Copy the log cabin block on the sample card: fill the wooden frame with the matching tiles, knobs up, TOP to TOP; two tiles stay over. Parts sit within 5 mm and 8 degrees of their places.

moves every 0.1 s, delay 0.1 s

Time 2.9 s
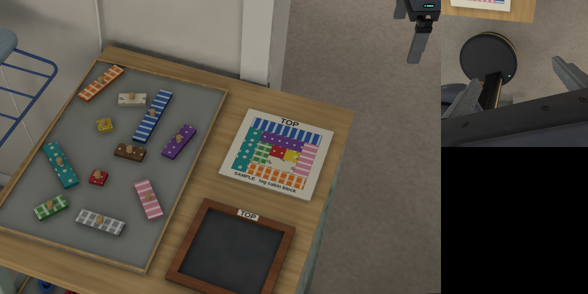C550 R584699480500600499498501600110e624609413

hold
B504496500
B513487500
B524476500
B532468500
B535465500
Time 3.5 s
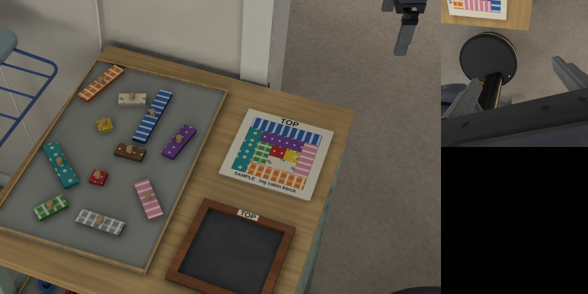C550 R577699487500600500498500600110e618609418

B533467500
B526475500
B515486500
hold
hold
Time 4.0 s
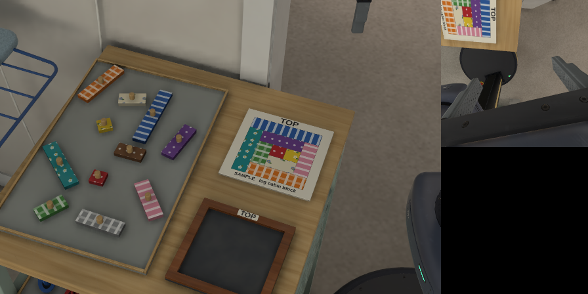C550 R563699500500600499499501600110e603609432

hold
hold
hold
hold
hold
R497505492500502500460
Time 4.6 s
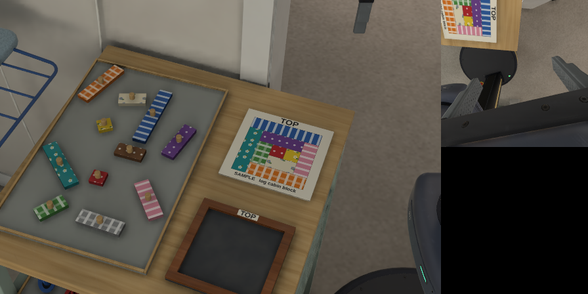C550 R564699500500600499499501600110e603609432

R494512483500505500460
R488520475500508500460
R482526471500510500460
R474530470500512500460
R469530473500513501460
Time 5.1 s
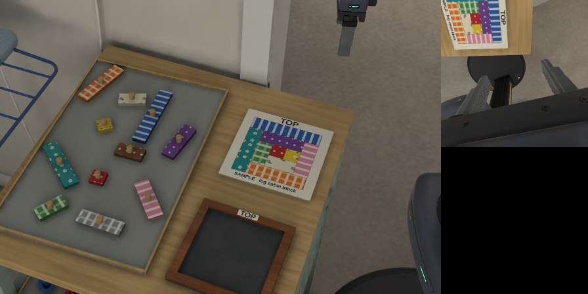C550 R557709489500600499512500599075e602609430

R464530477500512501460
R460530482500512501460
R457529488500511500467
R456527492500511501500
R454525496500510501500
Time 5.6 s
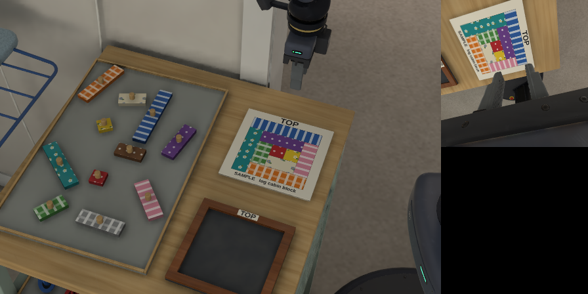C550 R536725479501600500534500594030e588613435

R453524499500510501500
R452523502500509501500
R452522504500509501500
R452520507500508501500
R452520509500508501500
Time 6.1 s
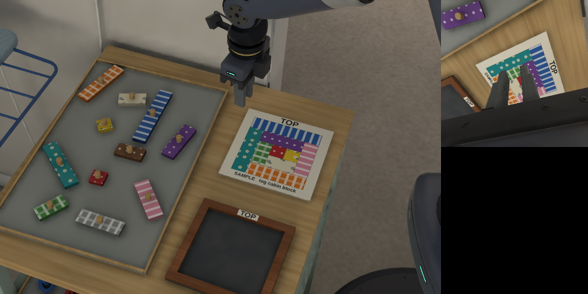C550 R510738480500600500550500586020e568626443

R453519510500508500500
R453518511500507500500
R452517513500507501500
R452516514500507501500
R456515514501506501500
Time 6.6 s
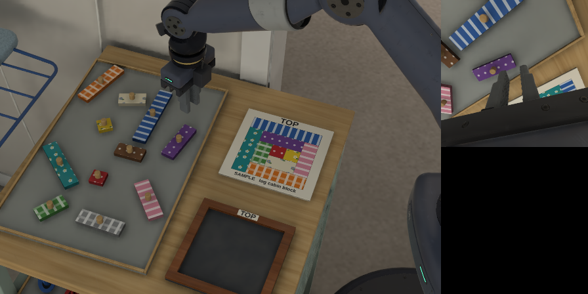C550 R484748486501600500562500578020e549646449

R460513513501505501500
R469510510500504501500
R479506508500503501500
R489502504
R497500501
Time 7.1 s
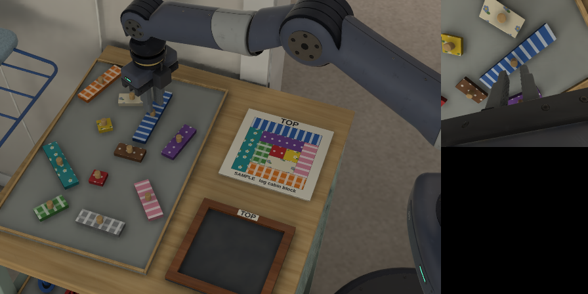C550 R467754492501600500568500573020e538670453

hold
hold
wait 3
R502498500
hold
hold
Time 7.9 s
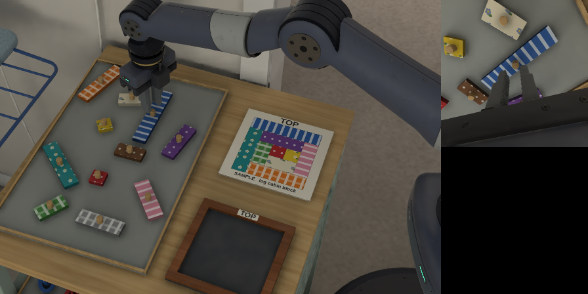C550 R466754492500600500568500573020e538671453

hold
R500503502
R500508504
R501512503
R501512501
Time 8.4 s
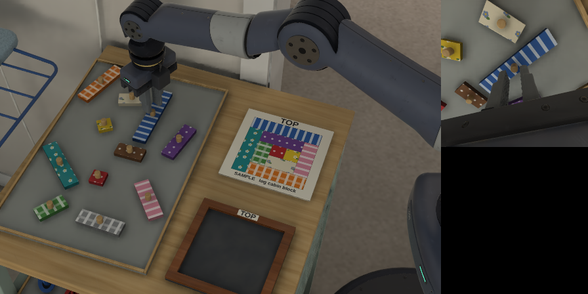C550 R466756493500600500568500573020e537673454

R500511500
R500509499
R501505499
hold
R501499500
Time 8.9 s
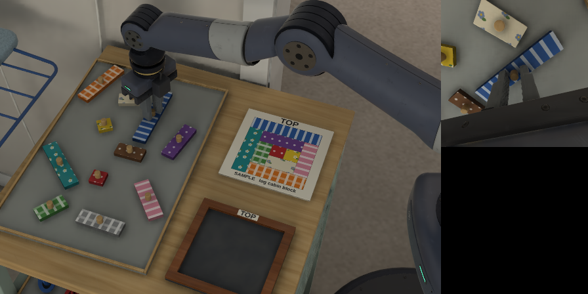C550 R466761493500600500568500573020e537676454

hold
R501499500500500500480
hold
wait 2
R501497499
R501487499
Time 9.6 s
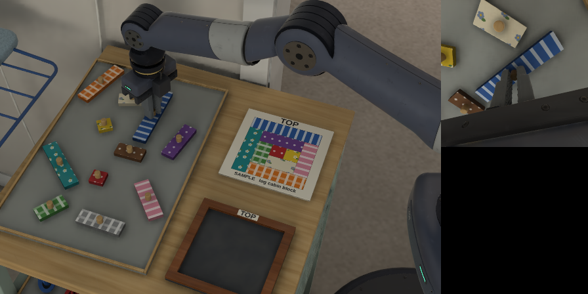C550 R466761493500600500568500573011e537676454

R501477499
R505474494500497500500
R509479488500493500500
R513487480500488500500
R517495475500484500500
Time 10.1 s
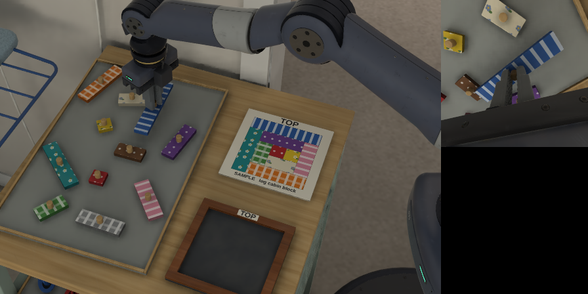C550 R468752491500600500564500577011e539667452

R520498472500482500500
R521499470500481500500
R521499470500481499500
R522499470500481499500
R522499470500481500500
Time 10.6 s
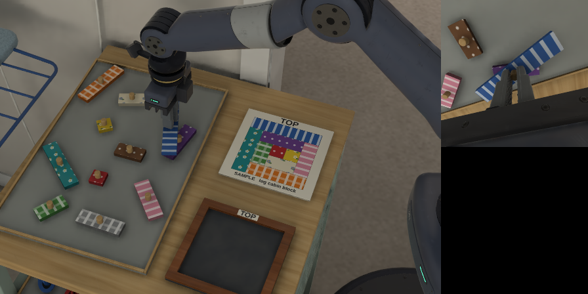C550 R478751476500600500536500593011e544650444

R522499470500481500500
R521499470499481500500
R520499471499481500500
R521499470500481499500
R522499470500481499500
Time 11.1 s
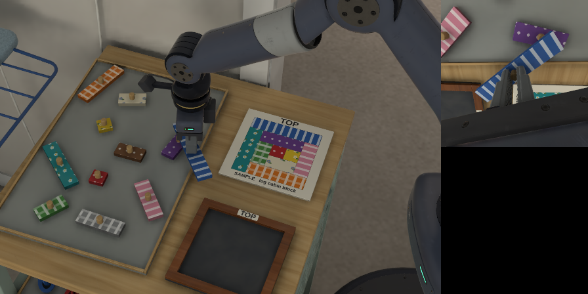C550 R489751459499600500500500600011e550638436

R521499471500481500500
R521499471500481500500
R521499470500481500500
R521499470500481500500
R521499471500481500500
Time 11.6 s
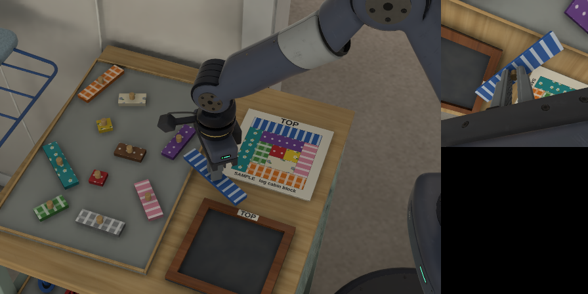C550 R500751443500600500465499594011e555630428

R520499471499482499500
R519500472499482499500
R518502475500484500500
R514504481500488500500
R510505486500491500500
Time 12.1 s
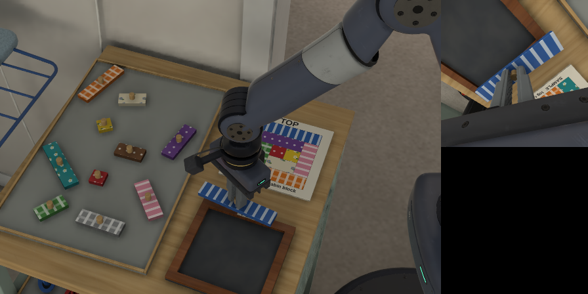C550 R510751427500600500435500576011e560625420

R505504493
hold
hold
R501499501
hold
hold
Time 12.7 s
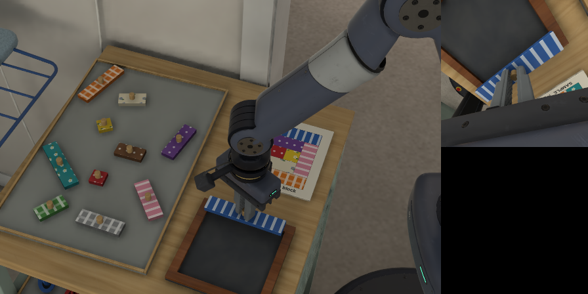C550 R513753424500600500430500571011e560625418

hold
R500500501
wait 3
R498494494
R495490488500499501500
R494494485
R495501487
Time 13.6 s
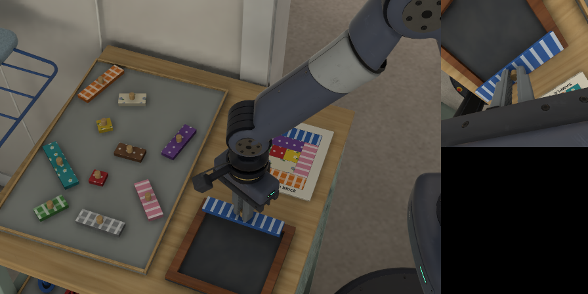C550 R511751421500600500429499571011e561624417

R497503493499500500500
R499501498
hold
hold
R503499506
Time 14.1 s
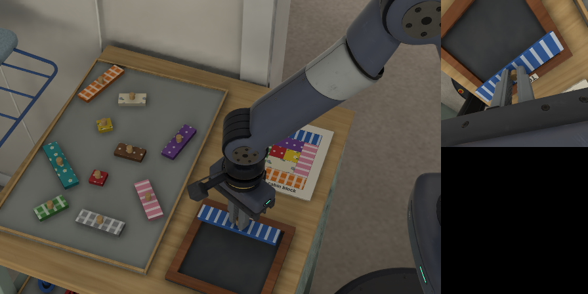C550 R509752418499600500429500570011e560625415

R506499512
R507501514
R506504512
R503503507
hold
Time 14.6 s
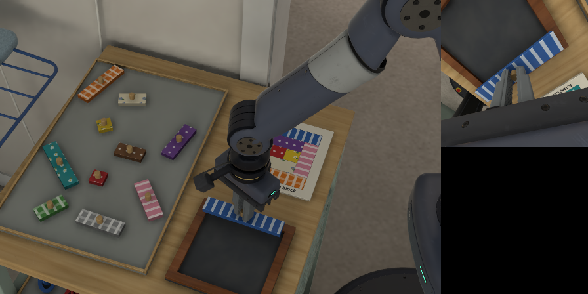C550 R512753423499600500429500570011e560625418

hold
R501500500
R501499499
R499495494
R496491489
R495496488
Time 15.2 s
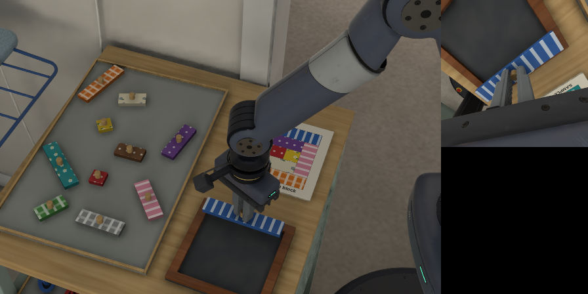C550 R511752422499600500429500571011e560625417

R496502489
R498503493500501500500
hold
hold
hold
R503499506
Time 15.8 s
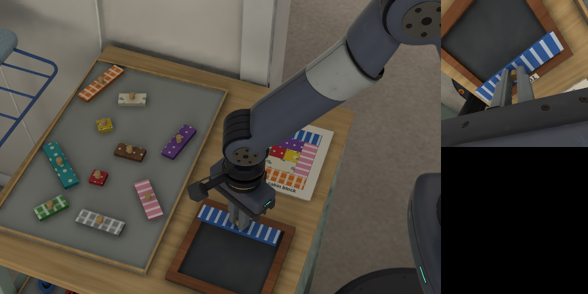C550 R510752418499600500430500571011e560625415

R505499512
R506501514
R506504512
R504503508
hold
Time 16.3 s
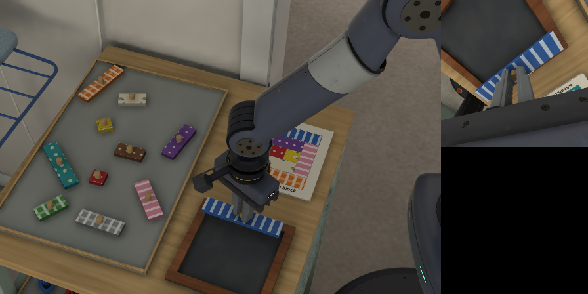C550 R512753423499600500430500571011e560625418

hold
hold
R500507499501499503500
R500513498502499505500
R501513498501500504500
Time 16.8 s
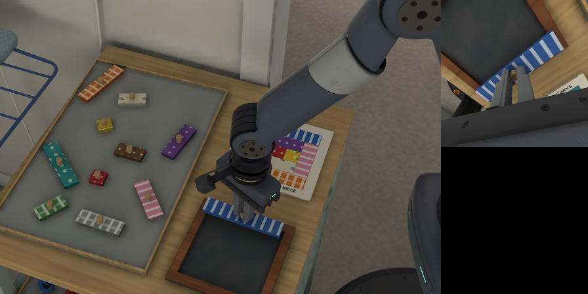C550 R512755423497600501429497571011e560625418

R501509499501500503500
R501506500
R501504500
R502502500
R503500500
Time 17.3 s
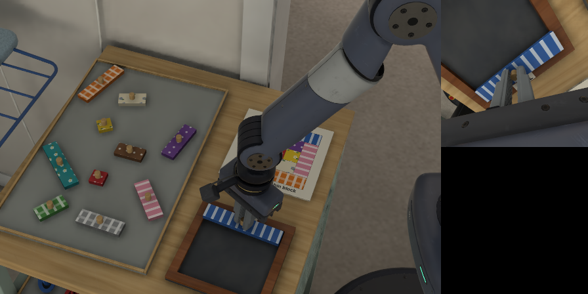C550 R512759423493600502429493570011e557627417

R503501500499500498500
R502502500498500496500
R502503501498500496500
R501502503499500497500
R501501503
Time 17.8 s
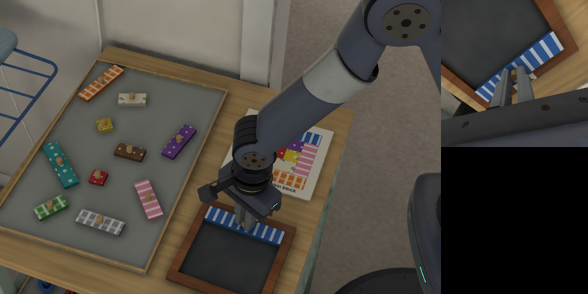C550 R513760423498600500429498571011e556628418

R500501501
hold
hold
hold
R501500500500500501510
R501500500500500501509
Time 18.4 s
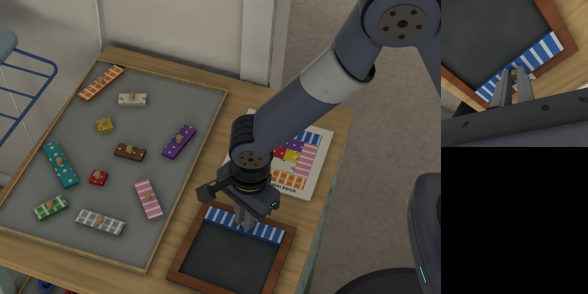C550 R512761423499600500429499570011e555629418

hold
hold
R500494501
R500484501
R496478502500501501500
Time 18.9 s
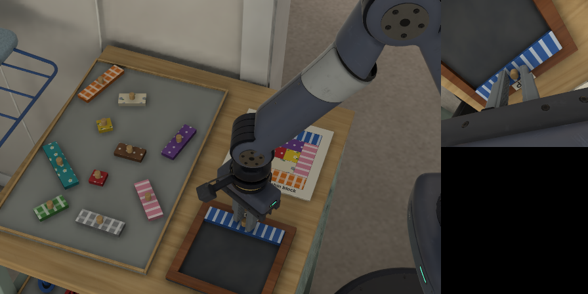C550 R512759423499600500429499570020e556629418

R487478506499504502500
R475484511497507503500
R464493515496510504500
R457499517495512505500
R453500519495513506500
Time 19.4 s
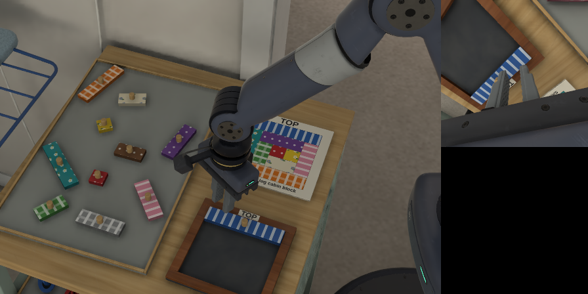C550 R500751428493600496438499579020e558627421

R452500520495514507500
R452499519496514508500
R452499520497514508500
R451499519497514508500
R452500519497514508500
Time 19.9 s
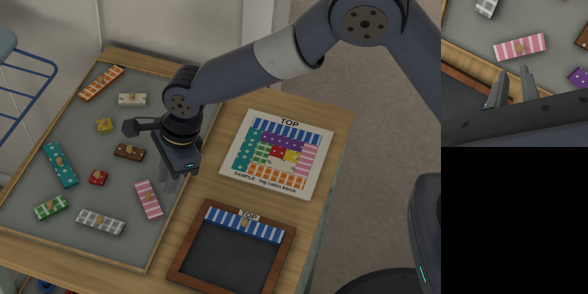C550 R473752439479597492461499592020e548637428

R452499519497514508500
R452499520498514509500
R452499520499514509500
R452499519499514509500
R452499519499513509500
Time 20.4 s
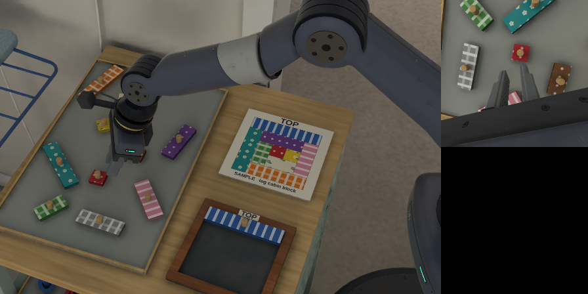C550 R447752450464593496486499599020e539652433

R454500518499513509500
R456501517500513508500
R464503514501511507500
R473505510501508505500
R484505506500505504500
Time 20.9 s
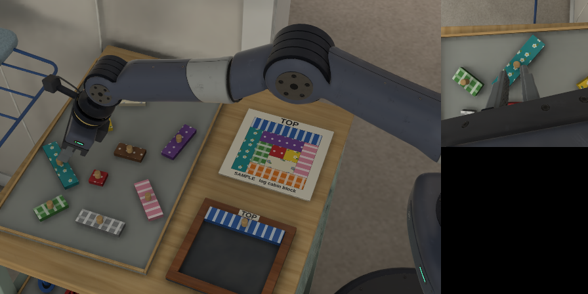C550 R424753459452587505509500600020e530672435

hold
R499500501
R500498500
hold
hold
